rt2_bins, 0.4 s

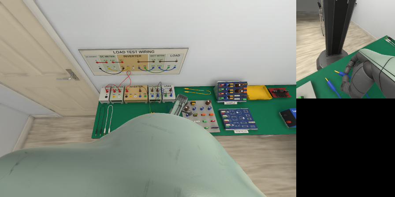R 408 -120 48, -4 -34 -94, -74 65 -20, 0, tips 22 43 129, 25 66 132, 8 53 79, -14 50 71. Base. Head 15 61. Camera 94 17 1001, 46 12 -88, 26 -97 0

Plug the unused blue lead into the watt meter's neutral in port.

0 129 141 164 132 82 108 254 128 130 127 128 127 127 128 128 127 128 129 127 128 128 128 128 128
